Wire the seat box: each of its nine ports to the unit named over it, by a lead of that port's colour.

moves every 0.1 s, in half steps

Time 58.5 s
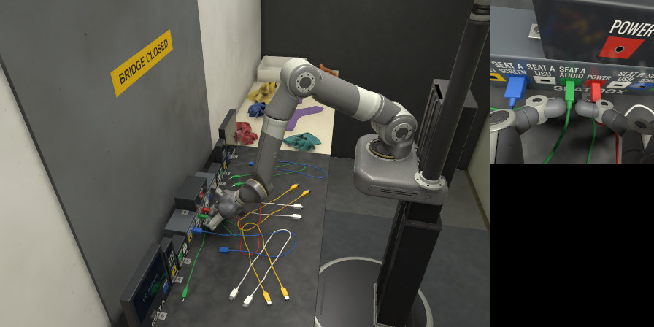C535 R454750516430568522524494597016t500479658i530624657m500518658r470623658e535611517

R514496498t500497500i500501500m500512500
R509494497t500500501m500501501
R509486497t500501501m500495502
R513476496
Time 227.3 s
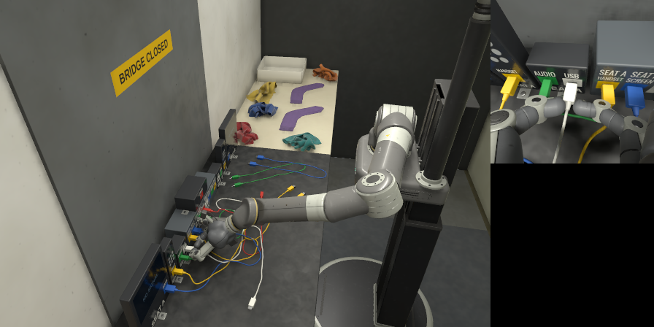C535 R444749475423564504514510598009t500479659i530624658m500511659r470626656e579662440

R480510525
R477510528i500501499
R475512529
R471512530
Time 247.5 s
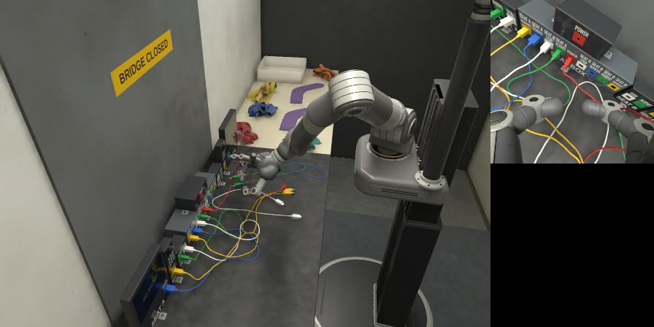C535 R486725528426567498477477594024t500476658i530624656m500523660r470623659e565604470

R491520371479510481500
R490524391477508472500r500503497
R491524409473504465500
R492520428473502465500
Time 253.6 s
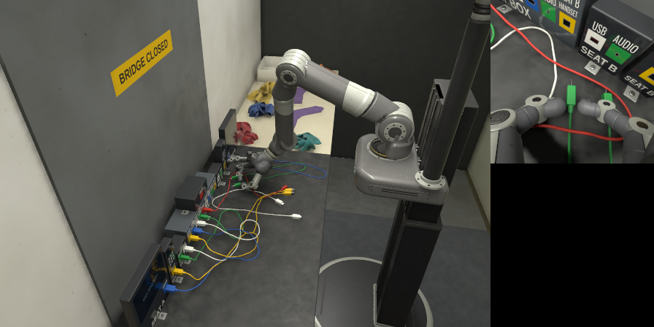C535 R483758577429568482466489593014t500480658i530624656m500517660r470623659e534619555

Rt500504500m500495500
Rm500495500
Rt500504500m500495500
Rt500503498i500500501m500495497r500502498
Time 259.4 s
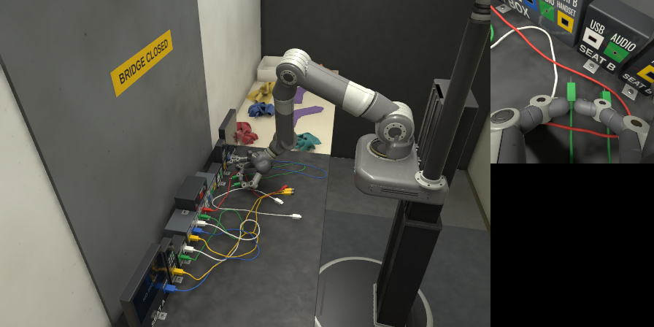C535 R484758578429568482467489594005t500484659i530612666m500512661r470623659e535619556

Ri500492505r500491507
Ri500493504m500466473r500491507
Rt500523483i500493504r500492506
Ri500493504
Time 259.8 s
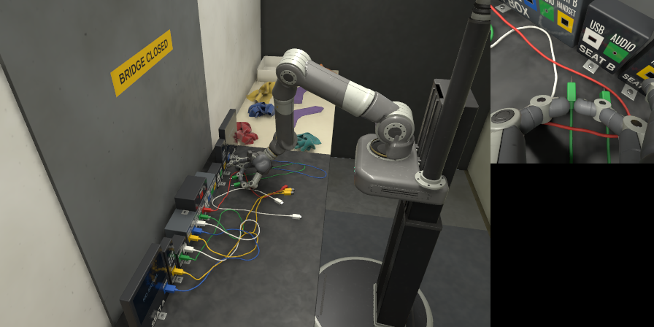C535 R484758578429568483467489594005t500484660i530603671m500512661r470621660e535619556

hold
Ri500495503
Ri500495503r500492506
hold
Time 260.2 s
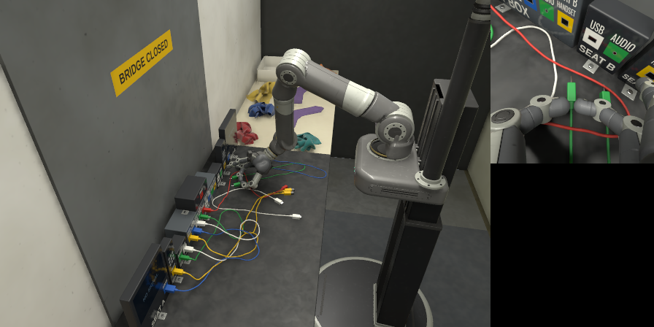C535 R484758578429568483467489594005t500484659i530598675m500512661r470621660e535619555

hold
Ri500516491r500508492
Ri500519489r500513488
Ri500519488
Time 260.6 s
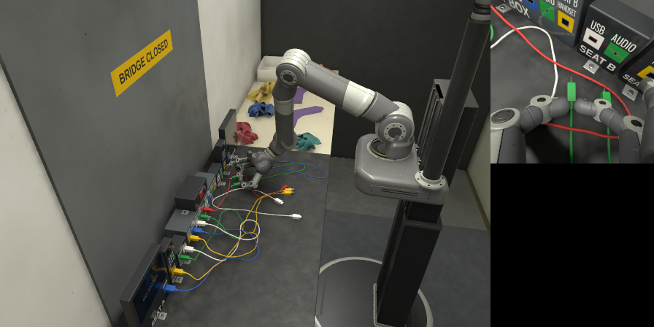C535 R484758578429568482466489594005t500485659i530607670m500513661r470626656e535619556

Ri500518487m500465473r500506494
Ri500514489r500498503
Ri500510492r500495505
Rr500495505
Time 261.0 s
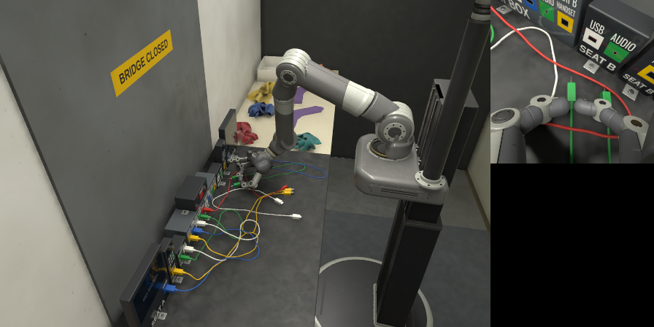C535 R484758578429568482466490594005t500485659i530624657m500513661r470630652e535619556

hold
hold
R507490496r500505495
R517472492499500496500r500507493
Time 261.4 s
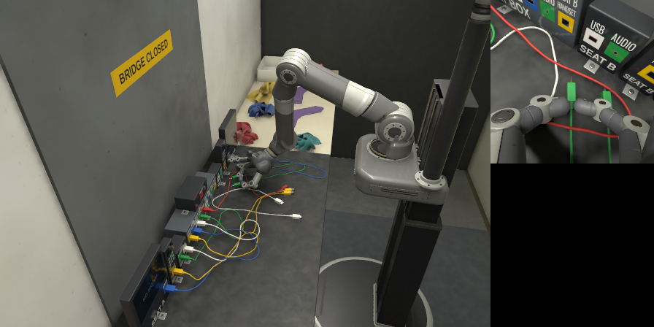C535 R484758578429568482466490594005t500485660i530626656m500512662r470625657e535618556

R524452488499504487500r500507493
R529438484499506479500r500501499
R529436478499508470500r500497503
R523442475501512466500r500496504
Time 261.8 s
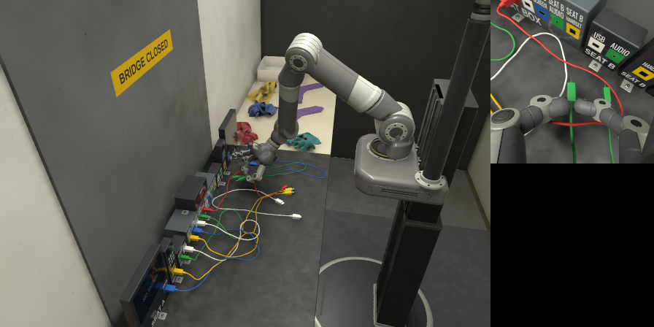C535 R490747575437576483469495595005t500484660i530626656m500512662r470630652e543601547

R513454473502514468500
R505466473502512470500
R498478474504514475500
R491486476505516479500
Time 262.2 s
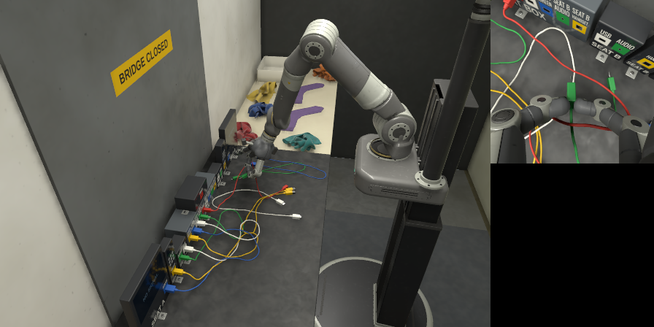C535 R493738568456589491479500598005t500484660i530626656m500512662r470627655e551590535

R485490467505516482500
R481492463506520486500
R476496457510526496500
R470502451511528503500
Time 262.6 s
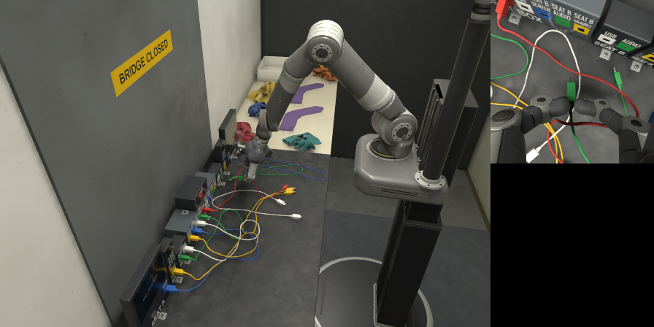C535 R489737561464593502495496600005t500484660i530626656m500512662r470627655e553588524

R476508457508522509500e495514433
R481512471505516511500e488526420
R482514478505514514500e484542399
R478514480505514520500e484560378
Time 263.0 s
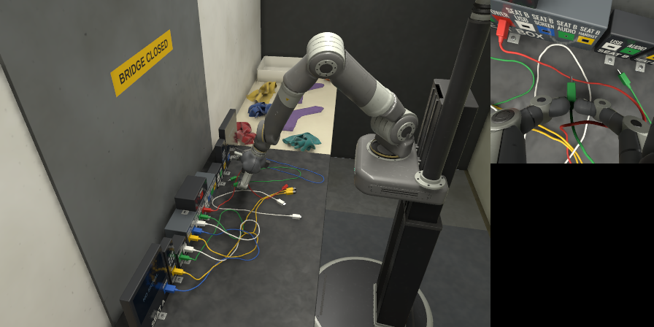C535 R484739553458590512510492599005t500484660i530626656m500512662r470627655e551594506

R472518479506514527500e485586362
R467522482508514534500
R465526486505514537500
R466526493505512537500
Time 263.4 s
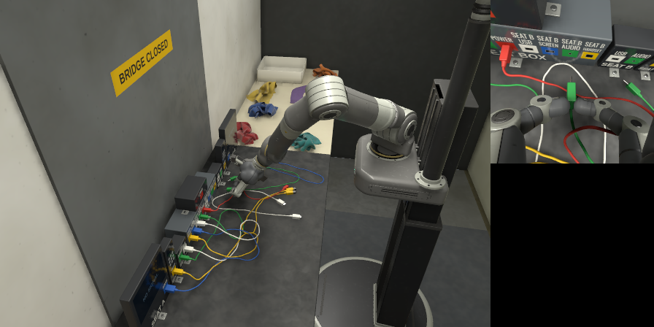C535 R478743550443580519521492597005t500485660i530626656m500512662r470627655e548615479

R470526501505508528500
R474524502502504517500
R483516502
R494508503500500503500
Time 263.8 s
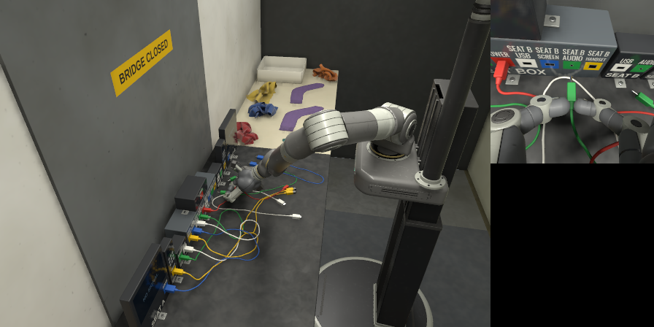C535 R471748549431569524528494596005t500484660i530626656m500512662r470627655e547631469

hold
R503500500501500501500
hold
hold
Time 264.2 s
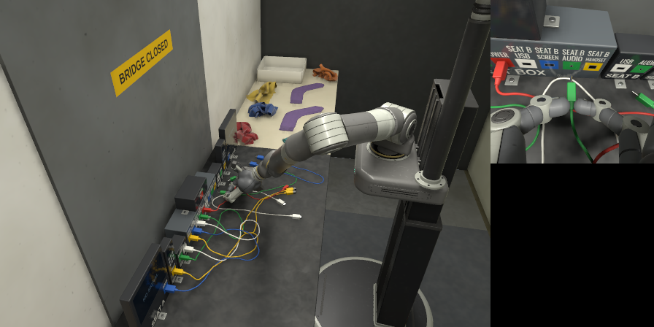C535 R471748550430568524528494596005t500484660i530626656m500512662r470627655e547632468

R490502504496500501500
R480504505493500501500
R480502508494500500500
R483500505
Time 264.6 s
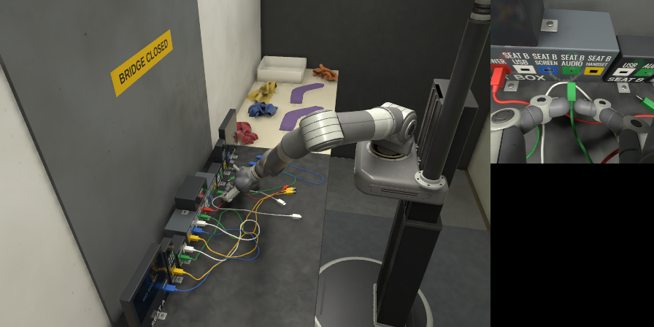C535 R468749551430568522528497596005t500484660i530626656m500512662r470627655e545631472

R491500503
R496500501
hold
hold
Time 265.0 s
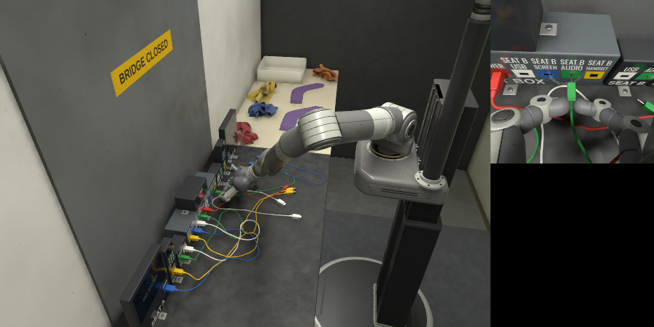C535 R466749551430568522528498596005t500484660i530626656m500512662r470627655e544631473

hold
R499500499
R497500500
R496500501
R496500501
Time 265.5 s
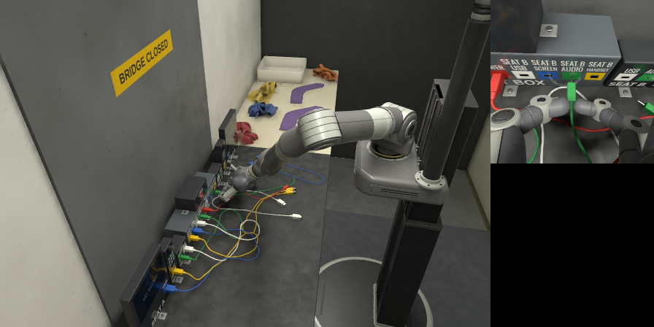C535 R465749551430568522528498596005t500484660i530626656m500512662r470627655e544631473

R494500503
R494500503
R491500503
R491500503
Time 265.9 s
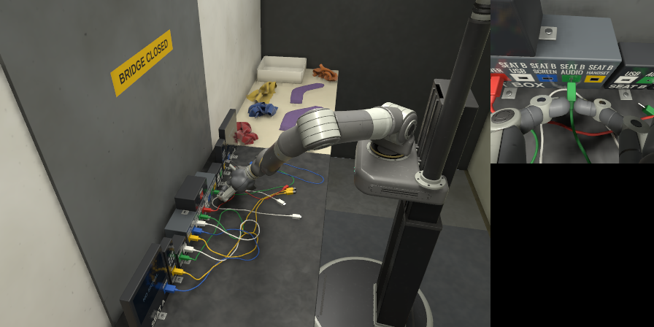C535 R464749551430568522528498596005t500484660i530626656m500512662r470627655e543631474

hold
hold
hold
R494500503
R490500504
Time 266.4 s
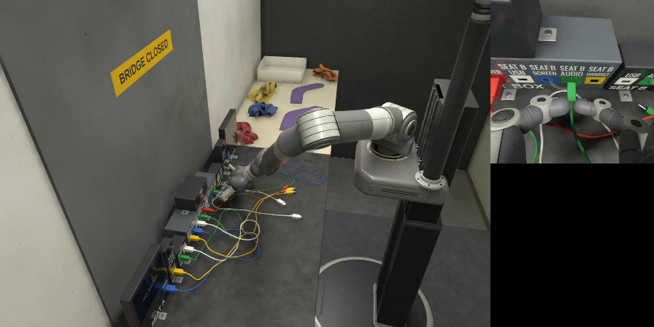C535 R464749552430568522528498596005t500484660i530626656m500512662r470627655e543631474

R487500504
R486502505
R484502507
R484502507
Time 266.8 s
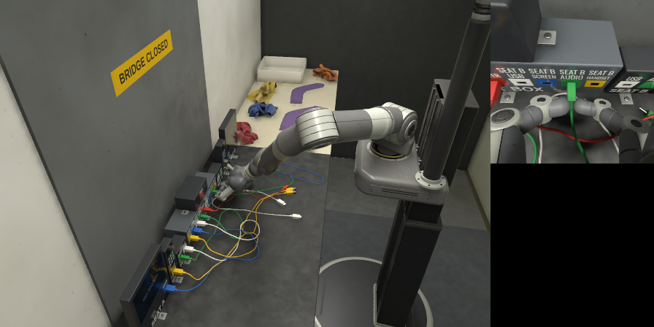C535 R462749552430568522527498596005t500485659i530626656m500513662r470627655e542632475

R486502508
R483504508
hold
hold
R491504505t500494499i500499501m500504498r500498502
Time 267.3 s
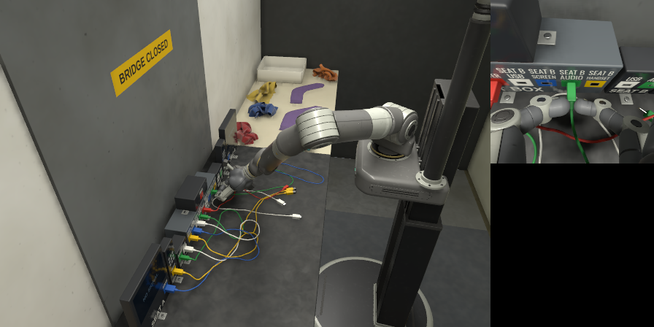C535 R462749552430568522527498596005t500484659i530626656m500513661r470627655e542632476

R498504504t500484498m500517498
R504502502t500481498m500521497
R511498500t500484500m500517500
R511494497t500495500m500505501e503488503
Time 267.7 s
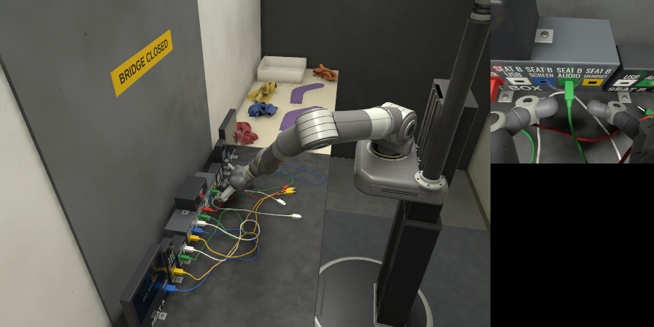C535 R464749553430568522528498596040t500468657i530625657m500531659r470625657e542632475

R509492497t500501500m500498501e504486502
R509484497
R511476497499500499500
R525474501497500491500
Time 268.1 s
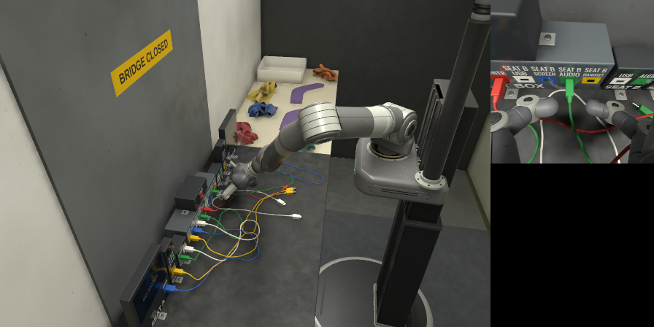C535 R466745552431569522528498596035t500470657i530625657m500528660r470625657e544627475

R541478508496498482500
R552484528495498472500
R554488554495496469500
R550494579498494474500
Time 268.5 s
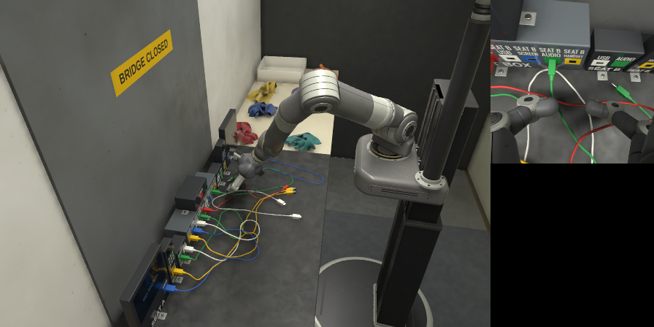C535 R477742560445581518525495597035t500470657i530625657m500528660r470625657e545611489

R541504596499494484500e476474597
R527516596503494503500e460524563
R513526589508492517500
R492530573511494526500
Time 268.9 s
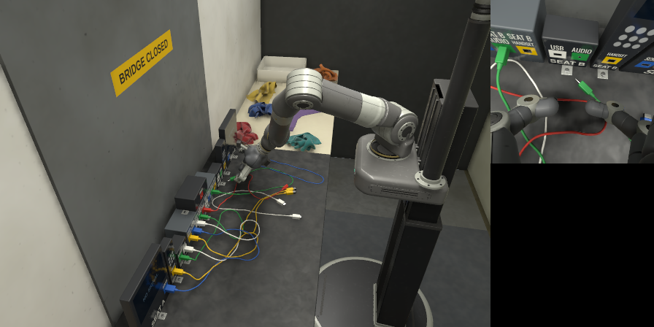C535 R482746580440578518520492598035t500470657i530625657m500528660r470625657e536615503

R476528556511496529500
R469524535508498523500
R471518519504500513500
R481510507503500506500
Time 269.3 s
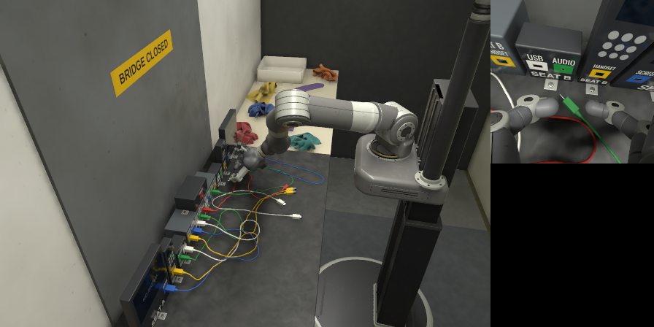C535 R475751587430569520519491598035t500470657i530625657m500528660r470625657e529631505

hold
R500500500
hold
R500502500
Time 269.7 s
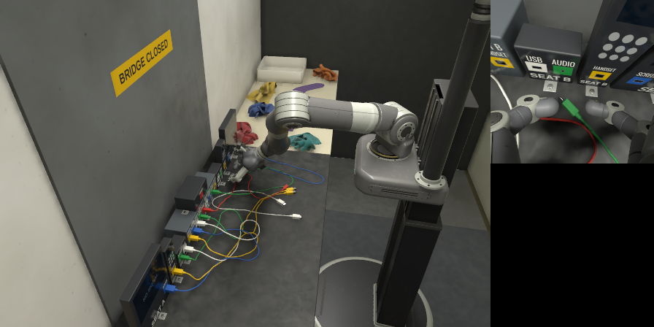C535 R475751587430568521519490598035t500470657i530625657m500528660r470625657e528632505

R498516504
R496528507
R494532508
R496528504
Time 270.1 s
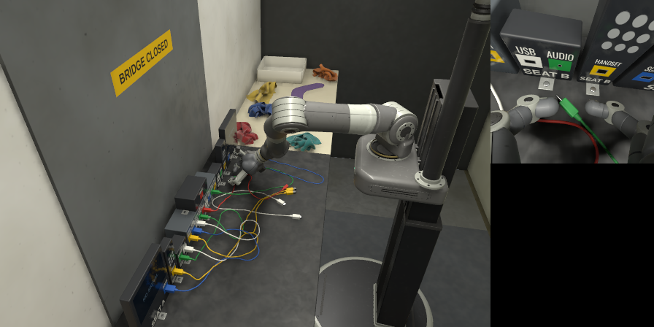C535 R474757589430568521519491598035t500470657i530625657m500528660r470625657e527637506

R500520500
R500510497
R504504493500498500500r500499501
R509502489499494501500r500499501
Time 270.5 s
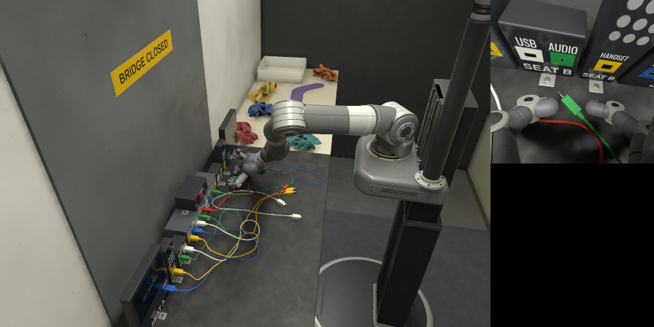C535 R474759588430568520519490598035t500470657i530625657m500528660r470625656e526640506

R512500486499490501500
R510500485499488501500r500499501
R510502485499488501500
R509502486499490501500
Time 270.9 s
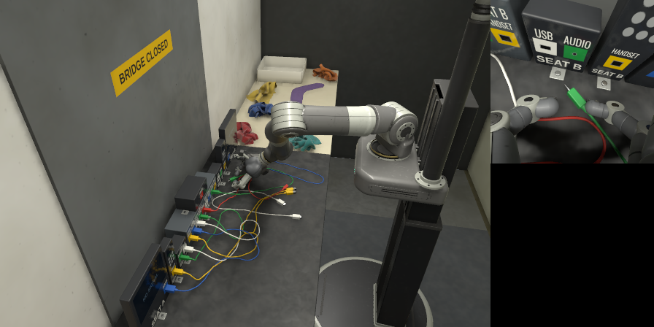C535 R477759584428568514510490599035t500470658i530625657m500528660r470626656e526641506

R506500492
Rr500499500
Rr500499500
Rr500498501
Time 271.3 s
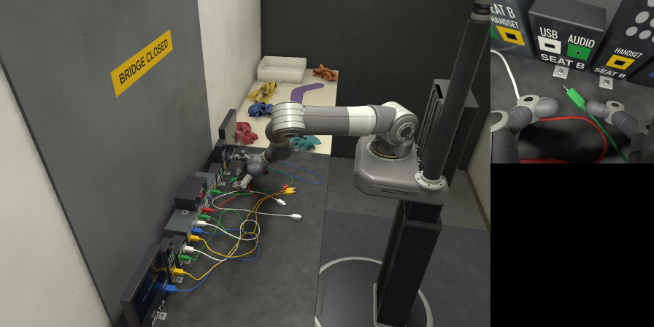C535 R478758584427568513508490599035t500470658i530625657m500528660r470624658e526641506

Rr500496502
Rr500496502
R499502499497498500500t500504500m500496500r500502498
R499504499497496500500m500497500
R497506500496492498500t500506498i500498502m500491497r500501499
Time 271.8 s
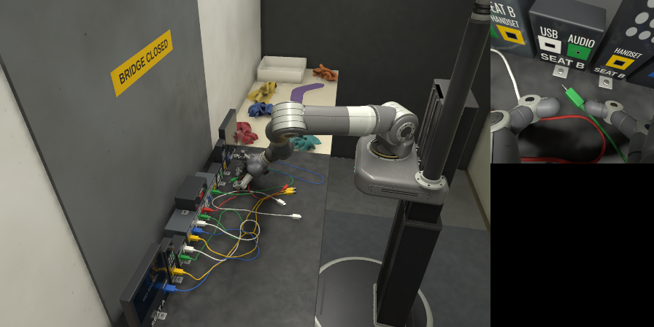C535 R478758584428568513508489599032t500471658i530625657m500526660r470622659e526641506

R498506504496490498500t500513494i500495504m500479489r500497502
R500506506496490501500t500521489i500492507m500468480r500493506
R501504507496492501500t500521489i500492507m500471481r500490508
R498506507496492501500t500517493i500492506m500482491r500489508
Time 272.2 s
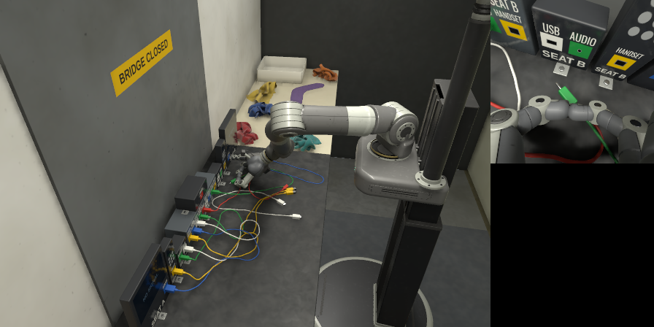C535 R479758585428569509502489599000t500485652i530618663m500505649r470620661e525642508

R497506506494492503500t500513496i500492506m500486496r500489508
R496508504t500494505i500508493m500513510r500506495
Rt500493504r500509492
hold
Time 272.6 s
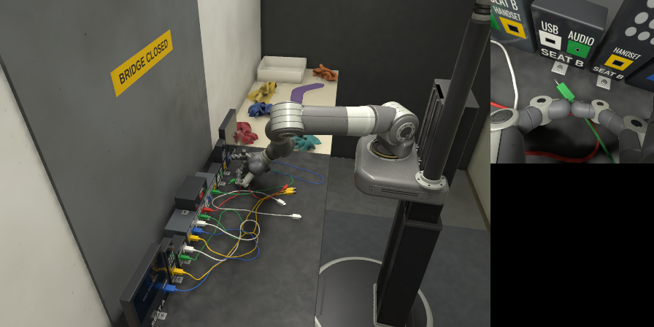C535 R479759585427568508500488599004t500484656i530620661m500512657r470621661e525643509

Ri500505495r500506494
Ri500502498m500504502r500507493
Rt500498501
R500504503r500507493
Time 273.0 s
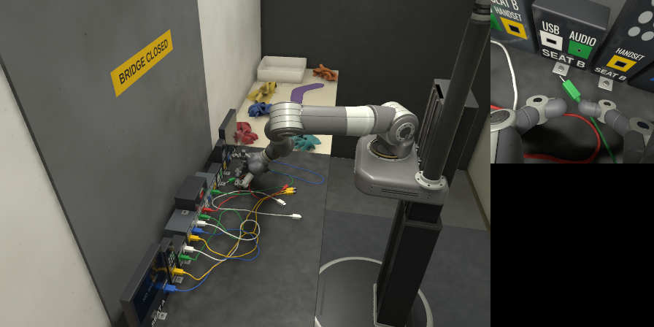C535 R478759585427568507499489599014t500481657i530624657m500518660r470625656e525643510

Rr500504495
Rr500504495
Rr500504495
R500500500r500503496
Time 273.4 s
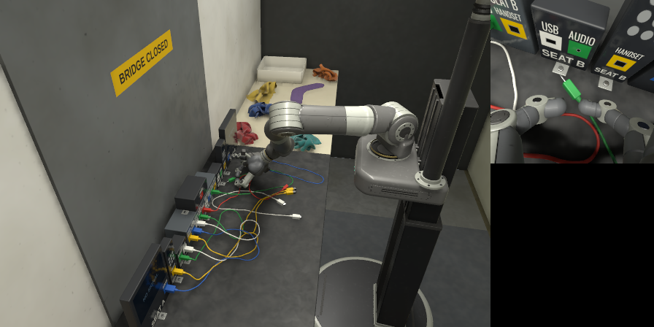C535 R478759585427568506499490599015t500480658i530625657m500519660r470626655e524643511

R500494500500502500500t500499501r500503496
R497486500503508500500r500503496
R490480504506520500500m500499500r500503496
R484480509508530500500t500500499r500502498
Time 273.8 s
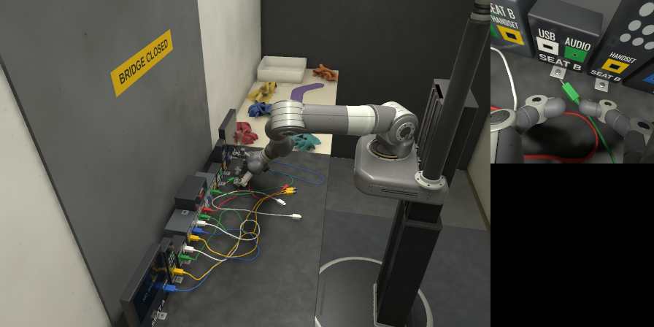C535 R477756586428568513506488599017t500479658i530624657m500519661r470625657e526640506

R480488514509532497500
R478496515507526499500
R481502512506518500500r500502498
R487504510504510499500
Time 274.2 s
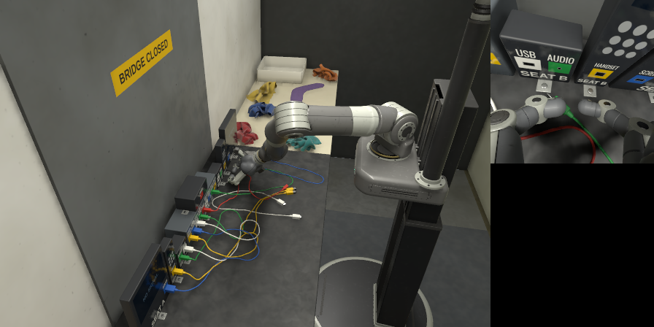C535 R473755589432567529524483595015t500479657i530624657m500518660r470624658e528638500

hold
R499500501
hold
hold
R498500504500498500500
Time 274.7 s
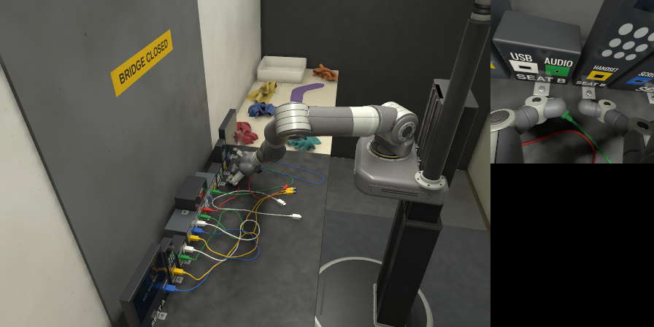C535 R472755589433567531526482595015t500479657i530624657m500518660r470623658e528638499

R497500508501494501500
hold
R500502503500500500500
R504502502499506499500t500500501
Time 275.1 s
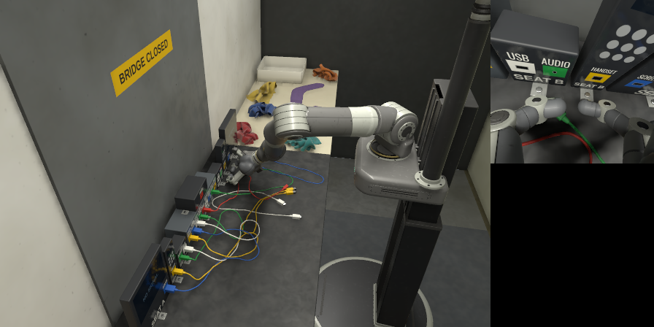C535 R472755591432567530524481595015t500480657i530624657m500518660r470623658e528640500

R508502503500510497500
R514502509499518496500
R519502515497526494500
R524502519496530493500e507488487
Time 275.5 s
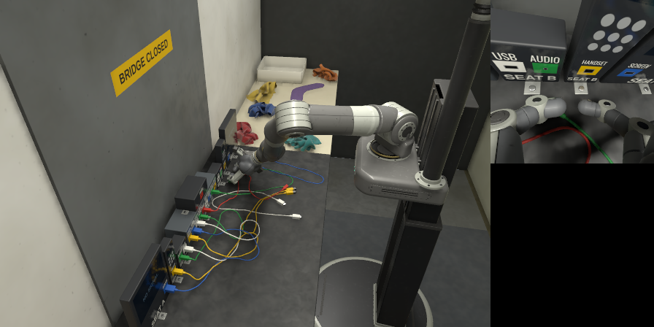C535 R475755593438569538536482592015t500480658i530624657m500518660r470623658e529636499

R525502518496532493500e508496482
R524502516497534491500e507492485
R521500516495534491500e507486490
R518502516495530491500e504484502
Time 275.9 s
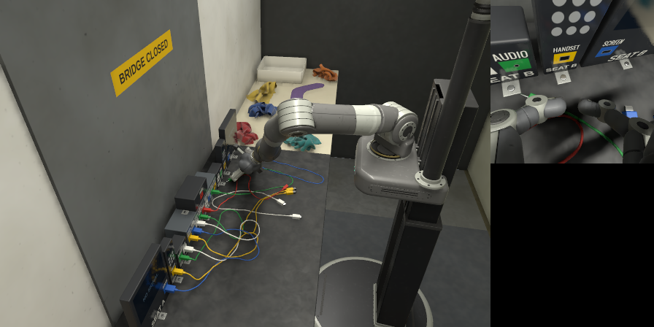C535 R480756597453574548557483581015t500479658i530624657m500518660r470623658e530634496

R514500512496524493500e503482511
R508500506499514496500e501486510
Re500496503
Rt500501500
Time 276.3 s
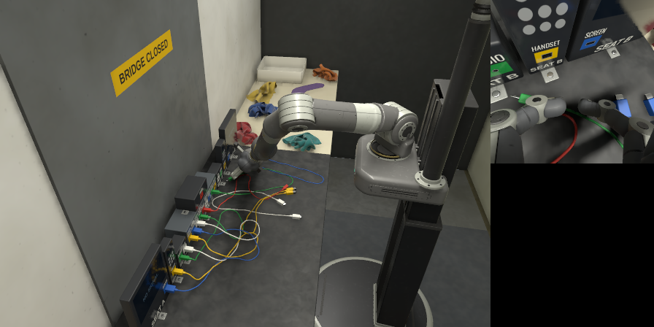C535 R483756598462576552565483574015t500479658i530624657m500518660r470623658e531631498

hold
Rt500496500m500504500
R497494497499496501500t500491501m500508500e502506490
R493488493501490504500t500490500
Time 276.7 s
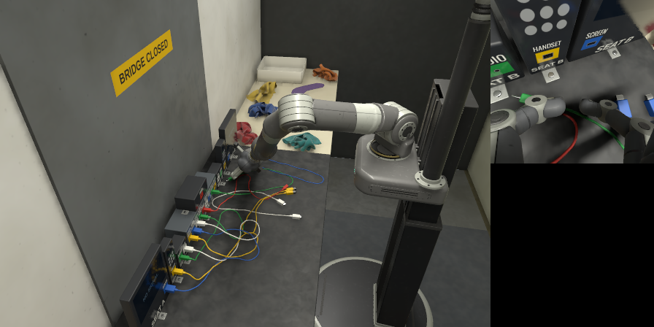C535 R482755598461576551564483575021t500477658i530624657m500521660r470623658e531631497

R489488483501480507500t500494500e505528465
R484492474501472510500t500498500
R473496468500466514500
R466500467500462514500t500501500
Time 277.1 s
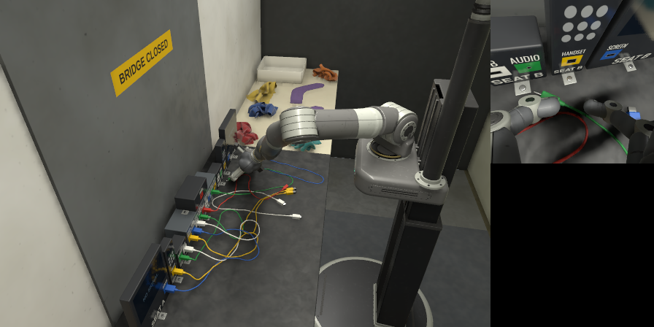C535 R479753593448574544552486584031t500471658i530624657m500526660r470623658e532639490

R463502469498466513500
R467506474497470511500
R475506482498478507500
R482506490498486504500
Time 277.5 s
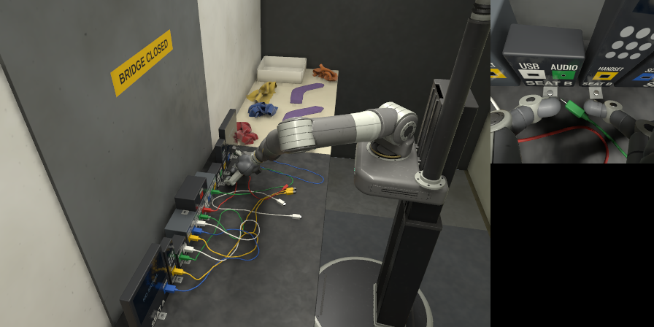C535 R471754586433569528529491595030t500472658i530624657m500526660r470623658e530646490

R490504495500492503500
R499502501
hold
hold
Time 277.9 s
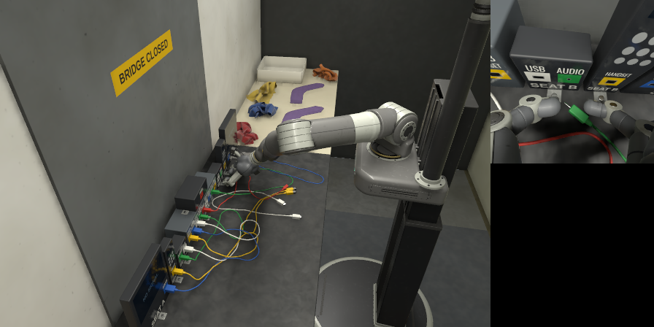C535 R469755586431568525526491596030t500472658i530624657m500526660r470623658e530648491

R497506506499506501500
R494510508497510500500
R493514507497508500500
R496516504499504501500
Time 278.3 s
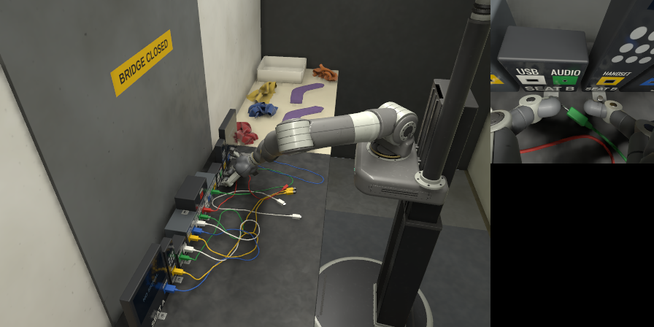C535 R468757587432568527531493595030t500472658i530624657m500526660r470623658e529648492

R500512503
Rr500502498
hold
hold
